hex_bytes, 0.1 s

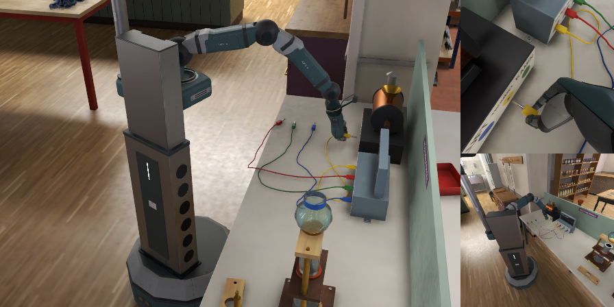R 462 1145 1892, 44 72 54, -19 66 -73, 5, tips 16 32 124, 16 58 125, 6 45 63. Base. Camera 1970, -1 54 84, 100 2 0

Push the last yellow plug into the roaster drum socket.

839802805801811803FFF800800800800800800800800800800800800
